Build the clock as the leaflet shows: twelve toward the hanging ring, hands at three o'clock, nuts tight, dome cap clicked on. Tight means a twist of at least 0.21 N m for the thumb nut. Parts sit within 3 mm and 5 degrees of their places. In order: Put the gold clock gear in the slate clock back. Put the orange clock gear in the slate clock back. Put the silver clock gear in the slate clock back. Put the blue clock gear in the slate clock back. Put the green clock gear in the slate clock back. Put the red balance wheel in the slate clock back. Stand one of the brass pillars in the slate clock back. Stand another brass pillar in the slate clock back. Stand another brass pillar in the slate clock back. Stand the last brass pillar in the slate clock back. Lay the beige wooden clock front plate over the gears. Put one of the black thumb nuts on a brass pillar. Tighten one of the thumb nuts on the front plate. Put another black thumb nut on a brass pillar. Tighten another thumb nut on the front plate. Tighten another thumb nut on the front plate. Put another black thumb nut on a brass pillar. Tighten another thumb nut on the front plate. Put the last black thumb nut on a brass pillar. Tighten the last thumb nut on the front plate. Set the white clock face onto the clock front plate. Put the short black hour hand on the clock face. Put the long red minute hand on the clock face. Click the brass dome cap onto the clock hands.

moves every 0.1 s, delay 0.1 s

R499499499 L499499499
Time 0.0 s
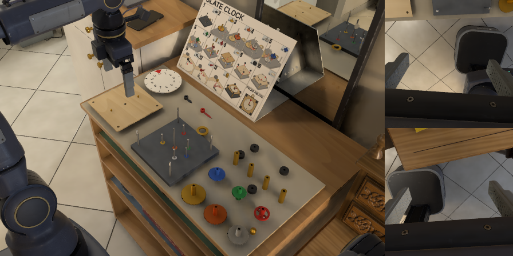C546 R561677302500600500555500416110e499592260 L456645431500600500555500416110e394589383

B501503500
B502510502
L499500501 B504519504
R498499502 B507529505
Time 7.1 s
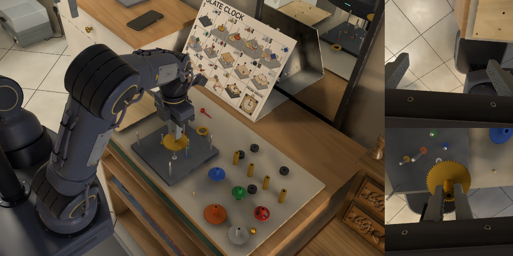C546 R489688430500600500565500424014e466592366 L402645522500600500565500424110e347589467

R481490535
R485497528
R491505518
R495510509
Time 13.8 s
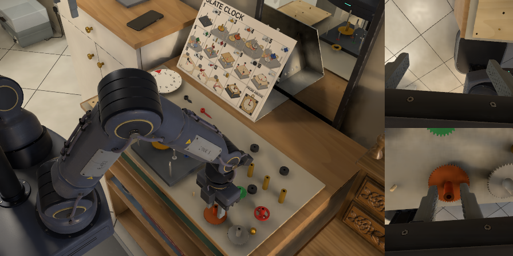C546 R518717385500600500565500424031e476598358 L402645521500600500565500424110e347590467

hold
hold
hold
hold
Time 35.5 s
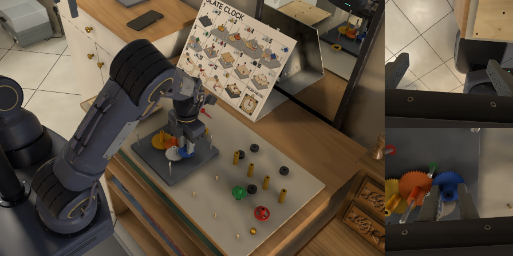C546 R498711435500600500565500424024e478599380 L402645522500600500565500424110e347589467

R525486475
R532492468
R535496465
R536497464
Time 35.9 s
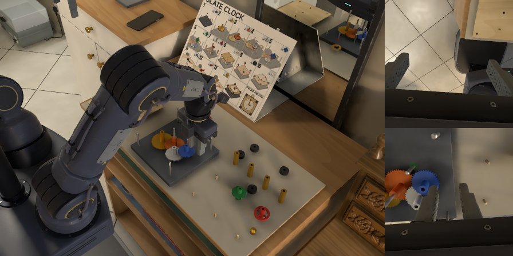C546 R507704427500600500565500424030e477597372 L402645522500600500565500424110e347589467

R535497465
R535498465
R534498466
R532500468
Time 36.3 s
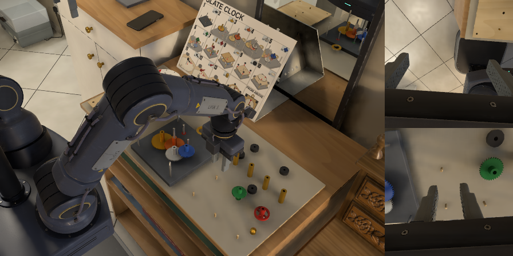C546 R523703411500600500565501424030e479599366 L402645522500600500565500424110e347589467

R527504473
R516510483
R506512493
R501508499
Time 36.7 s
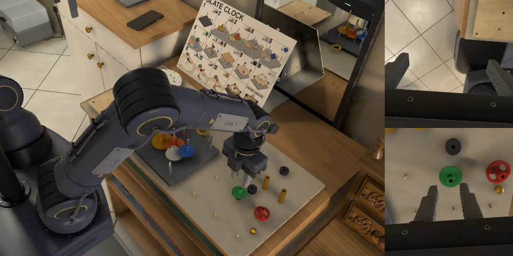C546 R535705400500600500565501424030e482601363 L402645521500600500565500424110e347589467

hold
hold
hold
R498508499
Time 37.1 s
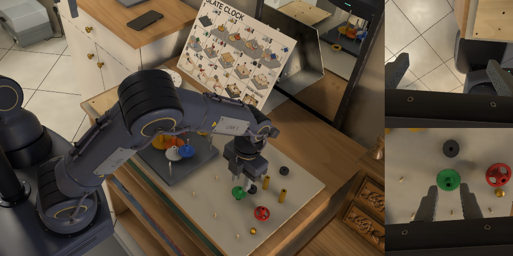C546 R535708400500600500565500424030e483602364 L402645521500600500565500424110e347589467

R498517499
R499519499
R500514499
R499507499
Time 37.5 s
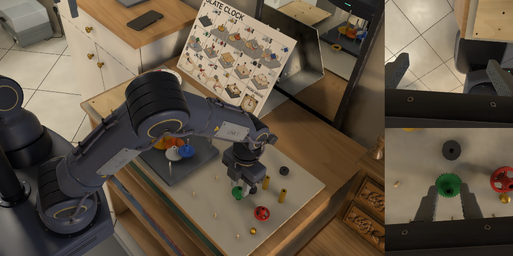C546 R535714400500600500565500424030e486604365 L402645522500600500565500424110e347589467

hold
R499499500
R499499500500499500470
hold
hold
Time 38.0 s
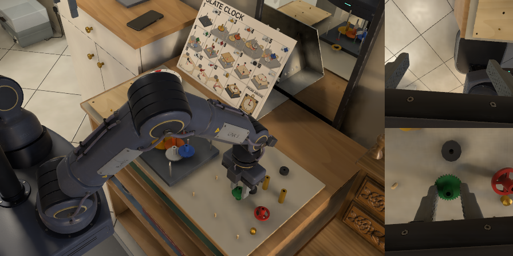C546 R535715400500600500566500425030e487605365 L402645521500600500565500424110e347589467

hold
hold
hold
hold
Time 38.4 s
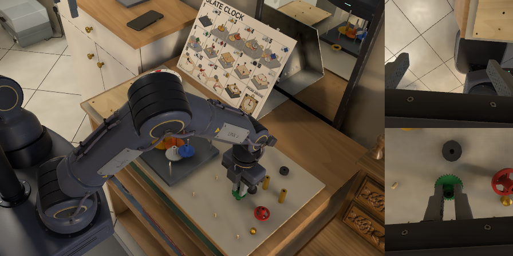C546 R535715400500600500566500425013e487605365 L402645521500600500565500424110e347589467

hold
R500488500
R498478502
R488476514
R477480527
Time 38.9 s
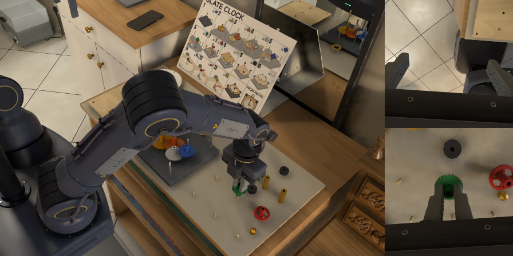C546 R534710401500600500566500425013e485603364 L402645521500600500565500424110e347589467

R471483534
R469486537
R467487539500501500500
R467488539
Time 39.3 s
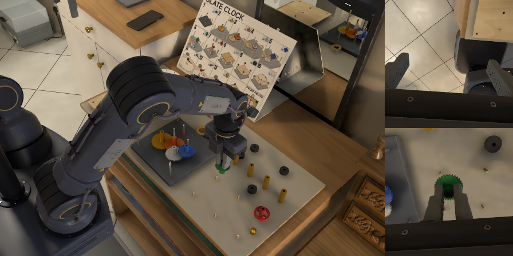C546 R521703416500600500566500425013e479599368 L402645522500600500565500424110e347589467

R467488538500500500500
R469488537e497499513
R469488537
R472491533
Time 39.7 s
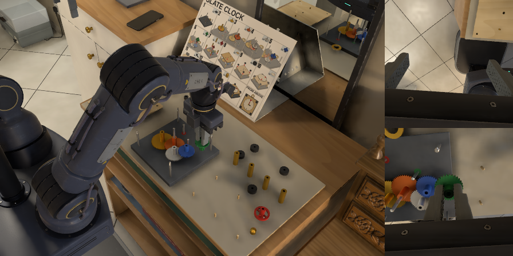C546 R507698433500600500565499424013e476597374 L402645522500600500565500424110e347589467

R478496525
R485502517
R492507508
R497510502
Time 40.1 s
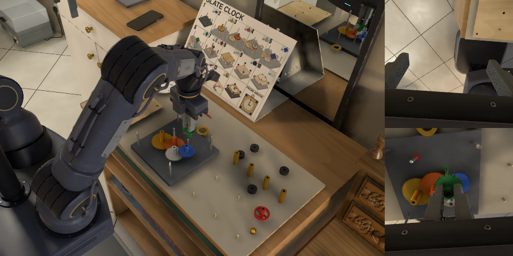C546 R499697444500600500565500424013e476598380 L402645522500600500565500424110e347590467

R499507500
R500502499
hold
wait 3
R500501499
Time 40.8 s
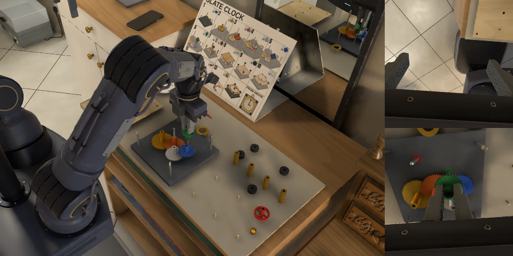C546 R499700444500600500565500424013e477598382 L402645522500600500565500424110e347590467

R500503499
R500504499
R500504499
R499504499
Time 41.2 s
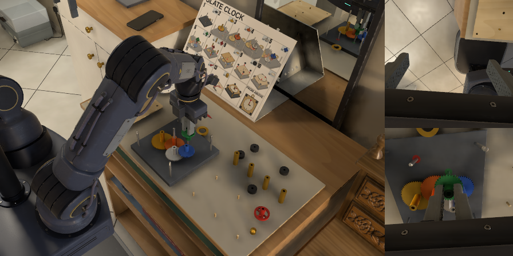C546 R499702444500600500565500424013e477599383 L402645522500600500565500424110e347590467

R499503499
hold
hold
hold
R500506499
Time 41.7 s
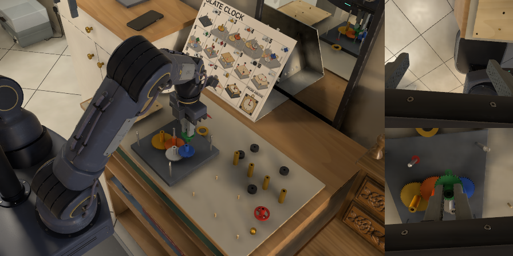C546 R499703444500600500565500424013e477599383 L402645522500600500565500424110e347590467

R500514499
R500516499
R500514499
R499511499
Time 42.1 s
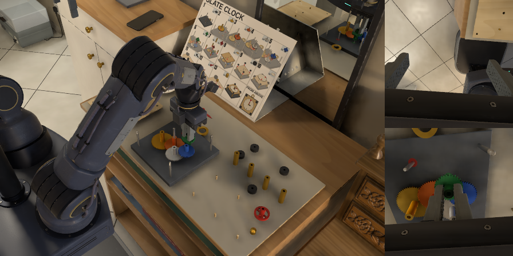C546 R499709444500600500565500424013e479601385 L402645522500600500565500424110e347590467

R500507499500500500514
R500503499500500500511
hold
hold
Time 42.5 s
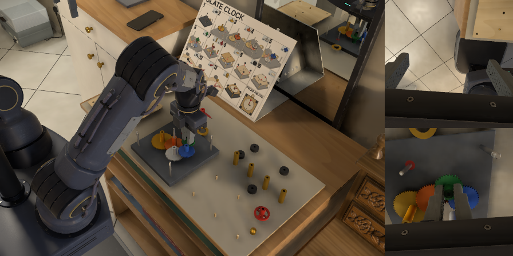C546 R499711444500600500565500424013e480602387 L402645522500600500565500424110e347589467

hold
hold
hold
hold
R499488499
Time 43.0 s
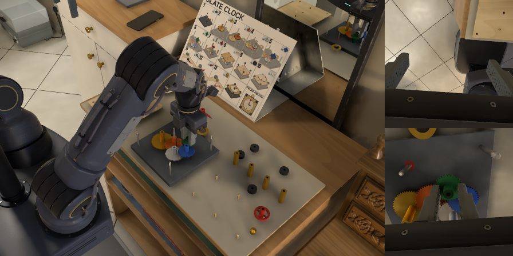C546 R499712444500600500565500424024e480602387 L402645522500600500565500424110e347590467

R502478496500500500506
R513480483
R524488469
R530494462
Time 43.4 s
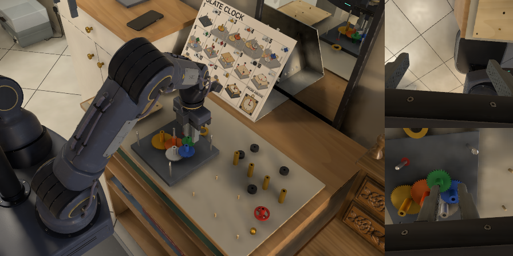C546 R503704439500600500565500424025e478600382 L402645522500600500565500424110e347590467

R532498460
R533499459
R532498460
R533498459
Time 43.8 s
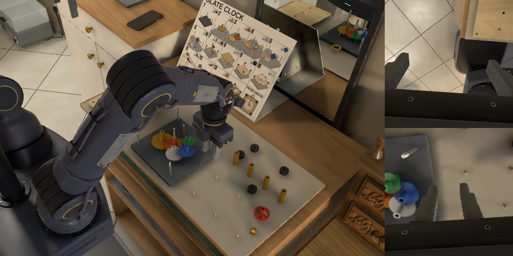C546 R517704422500600500565500424030e479599372 L402645522500600500565500424110e347590467

R532499460
R532498460
R532498460
R532499460
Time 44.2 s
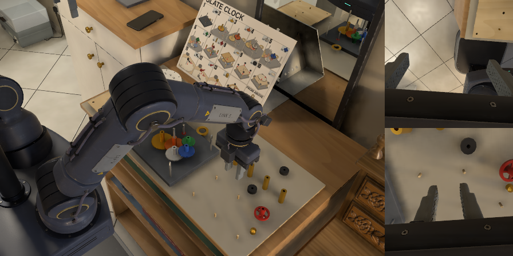C546 R532703404500600500565500424030e480600365 L402645522500600500565500424110e347590467

R532499461
R530501462
R525504468
R516510480
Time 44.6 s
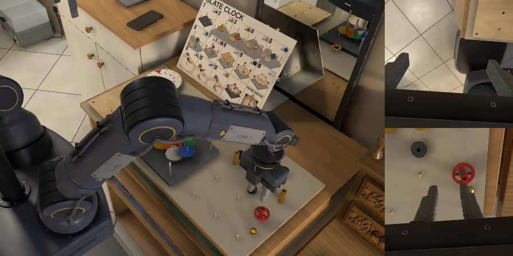C546 R546703387500600500565500424030e484603360 L402645521500600500565500424110e347590467

R505513493
R500508499
hold
hold
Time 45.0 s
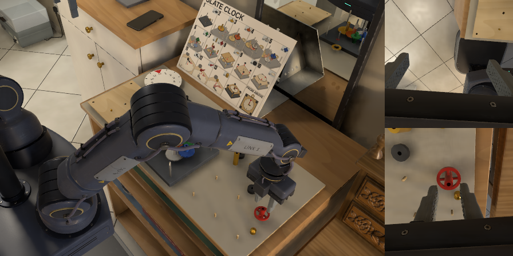C546 R549708384500600500565500424030e487606360 L402645521500600500565500424110e347590467

hold
hold
R500509500
R500519499e509509498
R499520499501500500500
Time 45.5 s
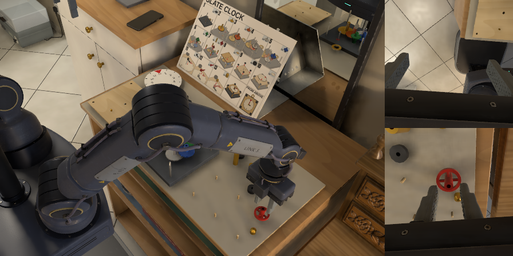C546 R549710384500600499565500424030e488607360 L402645521500600500565500424110e347590467

R499516499
R499508500
hold
R499499500
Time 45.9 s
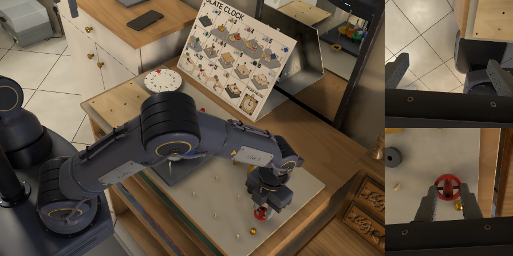C546 R549716383500600500565500424030e491610359 L402645521500600500565500424110e347590467

R499499500500500499470
hold
hold
hold
hold
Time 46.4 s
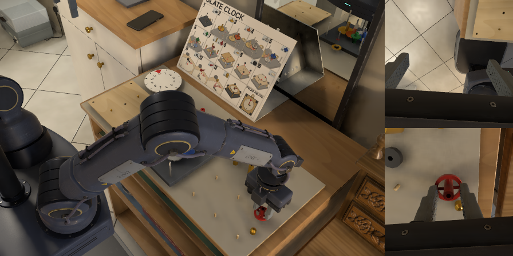C546 R549716384501600500565500424025e491610359 L402645521500600500565500424110e347590467

hold
hold
hold
R499488500
R498476502
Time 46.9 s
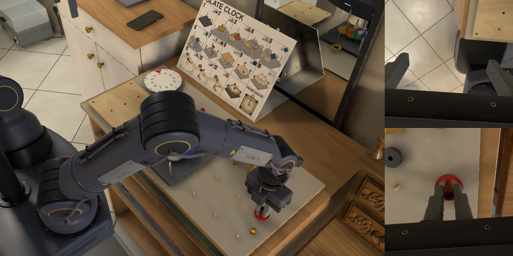C546 R549716384501600500565500424013e491610359 L402645521500600500565500424110e347590467

R490473513
R480477526
R473483536
R471490540
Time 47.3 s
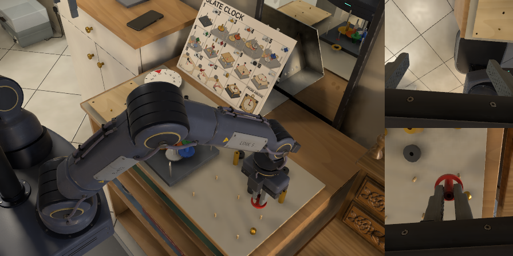C546 R545706390501600500565500424013e485604360 L402645521500600500565500424110e347590467

R469493543
R469493543
R470493542
R469493543
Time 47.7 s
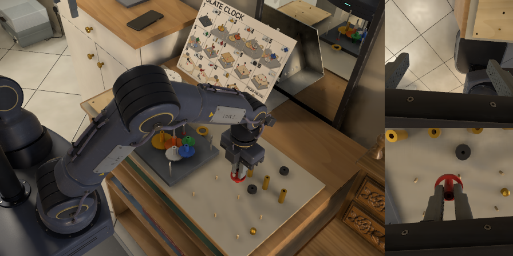C546 R532703408501600500565499424013e481601366 L402645522500600500565500424110e347590467

R469494542
R469494542
R469493542
R470493541
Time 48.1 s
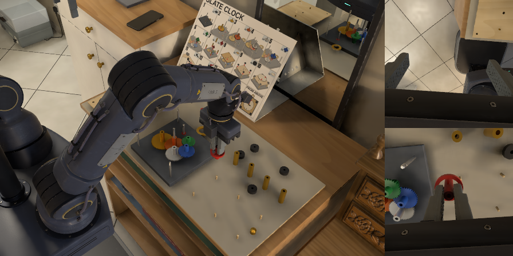C546 R518700427501600500565500424013e479599373 L402645522500600500565500424110e347590467

R470493541
R470493542
R470493541
R473495537
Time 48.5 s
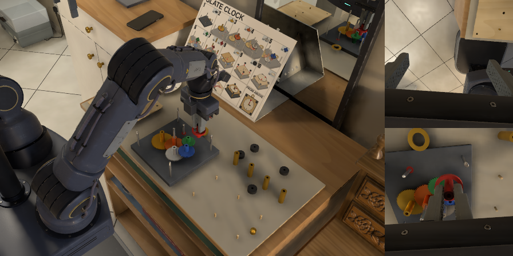C546 R505697446501600500565500424013e478599383 L402645522500600500565500424110e347590467

R479499529
R486504518
R493509509
R497510503
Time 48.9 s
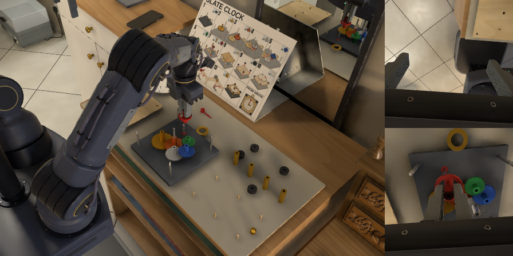C546 R496697459501600500565500424013e476601393 L402645522500600500565500424110e347590467

R499507499
hold
hold
R500499499
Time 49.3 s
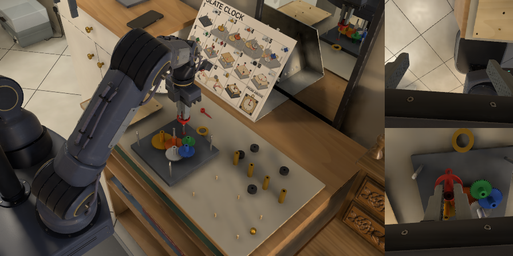C546 R495701460501600500565500424013e477602394 L402645522500600500565500424110e347590467

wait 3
R500501499
R500503499
R500505499
R500504499
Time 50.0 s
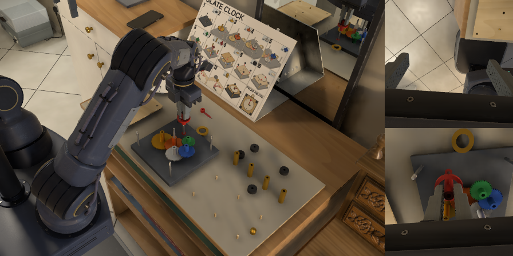C546 R495701460500600500565500424013e477602395 L402645522500600500565500424110e347590467

R499504499
R499504499e504503501
hold
hold
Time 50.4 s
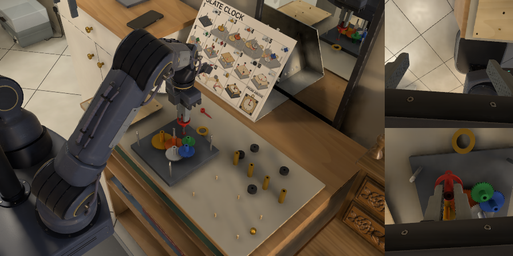C546 R495704460501600500565500424013e478603395 L402645522500600500565500424110e347590467

hold
hold
R500506499
R500513499
R500515499
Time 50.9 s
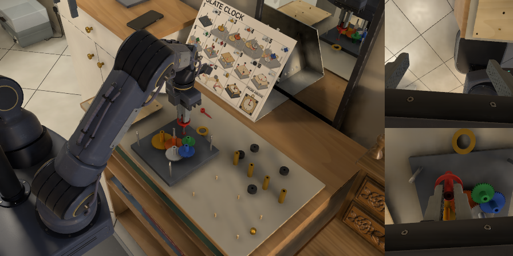C546 R495705460501600500565500424013e479604396 L402645522500600500565500424110e347590467

R500514499
R500511499
R500507499500500500514
R500503499500500500511
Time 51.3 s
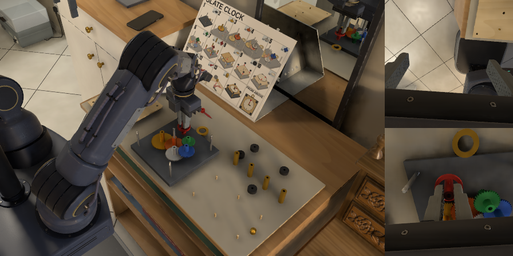C546 R495711460500600500565500424013e480606398 L402645522500600500565500424110e347590467

hold
hold
hold
hold
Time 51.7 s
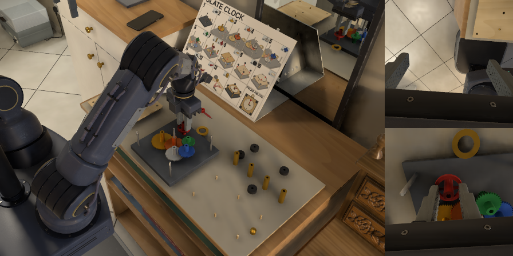C546 R495712460500600500565500424024e480606399 L402645522500600500565500424110e347590467

hold
hold
R499489499
R501478498500500500508
R510472492
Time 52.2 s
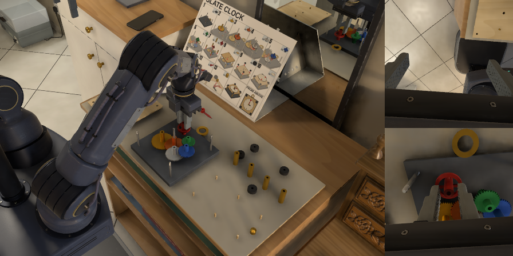C546 R495709460500600500565500424024e480606398 L402645522500600500565500424110e347590467

R521473484
R531484476
R538495472
R540501471
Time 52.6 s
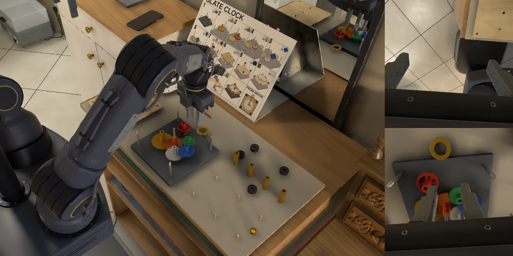C546 R506700452500600500565500424032e480602390 L402645522500600500565500424110e347590467

R540502470
R540502470
R541503470
R536505473
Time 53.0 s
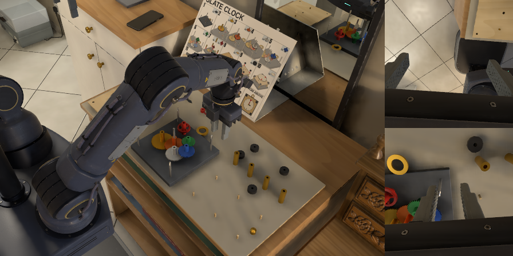C546 R524701439500600500565500424032e485604383 L402645522500600500565500424110e347590467

R530508477
R518511486
R507513494
R500508499
